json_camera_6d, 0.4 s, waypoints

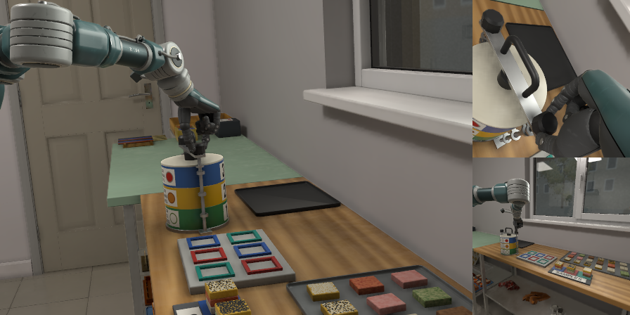R -86 -29 1381, 7 98 19, 63 -19 75, 13, tips 15 27 125, 15 66 125, 6 45 69, -10 41 62, -21 40 56. Base. Camera 1272, -7 -98 -18
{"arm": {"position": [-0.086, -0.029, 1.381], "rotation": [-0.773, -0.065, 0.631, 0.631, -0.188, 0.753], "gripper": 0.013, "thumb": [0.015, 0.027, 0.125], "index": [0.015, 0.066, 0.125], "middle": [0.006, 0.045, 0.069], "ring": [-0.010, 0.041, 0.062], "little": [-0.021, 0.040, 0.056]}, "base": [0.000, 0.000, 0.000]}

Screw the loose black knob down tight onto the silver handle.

{"arm": {"position": [-0.087, -0.029, 1.381], "rotation": [-0.772, -0.065, 0.632, 0.631, -0.187, 0.753], "gripper": 0.020, "thumb": [0.010, 0.023, 0.124], "index": [0.020, 0.071, 0.125], "middle": [0.006, 0.045, 0.070], "ring": [-0.010, 0.041, 0.062], "little": [-0.021, 0.040, 0.056]}, "base": [0.000, 0.000, 0.000]}
